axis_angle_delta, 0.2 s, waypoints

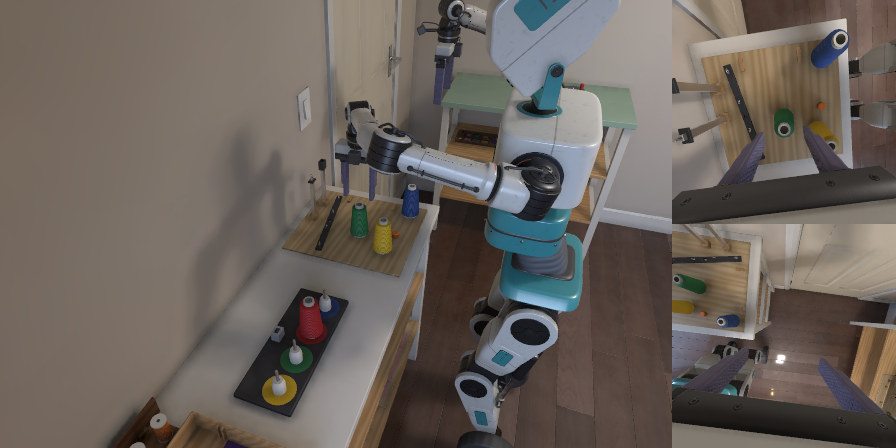R 367 -358 347, 0 0 -100, 0 -100 0, 128. L 513 32 160, 0 1 -100, -100 -2 0, 70. Base. Camera 88 1150 947, 33 -73 -60, -92 -39 -3

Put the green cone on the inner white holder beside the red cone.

right position: 0.0 0.1 0.0
left position: 0.0 -0.1 -0.3; rotation: -0.83 -0.55 -0.11 0.5
base: 0.0 0.0 0.0
